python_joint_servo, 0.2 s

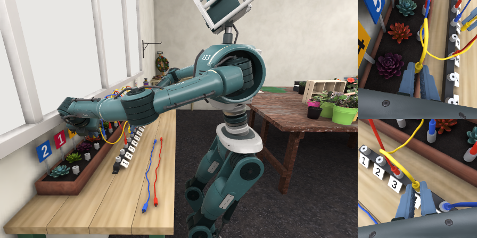R joints 70 51 -97 115 43 -39 35, 470 -98 92, 47 47 -75, 72 -69 3, 11. L joints 75 26 -85 57 118 -63 -71, 592 67 131, 1 -66 -75, -100 0 -1, 11. Torso joints 429. Base. Camera 238 824 466, -2 -94 -33, -100 1 1
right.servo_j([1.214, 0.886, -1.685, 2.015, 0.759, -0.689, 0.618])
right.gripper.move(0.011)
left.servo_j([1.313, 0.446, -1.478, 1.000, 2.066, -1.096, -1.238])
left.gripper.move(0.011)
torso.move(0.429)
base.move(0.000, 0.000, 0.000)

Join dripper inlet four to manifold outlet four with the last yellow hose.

right.servo_j([1.138, 0.887, -1.652, 1.994, 0.650, -0.626, 0.690])
right.gripper.move(0.000)
left.servo_j([1.277, 0.421, -1.453, 0.954, 2.106, -1.081, -1.298])
left.gripper.move(0.000)
